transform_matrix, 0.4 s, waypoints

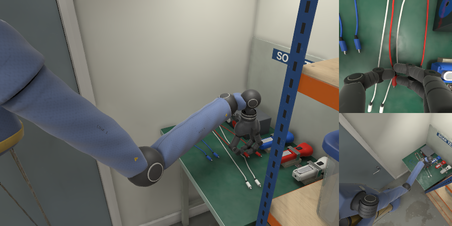R 808 -568 31, 0 0 -100, 80 -60 0, 0, tips 0 -13 159, 15 5 161, -15 12 160. Base. Camera -77 -792 748, 71 49 -50, 54 -84 -5
matrix: 0.596 0.803 -0.003 0.808 0.803 -0.596 -0.004 -0.568 -0.005 0.000 -1.000 0.031; gripper: 0.000; thumb: 0.000 -0.013 0.159; index: 0.015 0.005 0.161; middle: -0.015 0.012 0.160
base: 0.000 0.000 0.000

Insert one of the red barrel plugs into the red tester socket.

matrix: 0.493 0.864 0.105 0.817 0.870 -0.492 -0.037 -0.555 0.019 0.109 -0.994 0.090; thumb: 0.000 -0.002 0.152; index: 0.015 -0.003 0.156; middle: -0.015 0.004 0.156
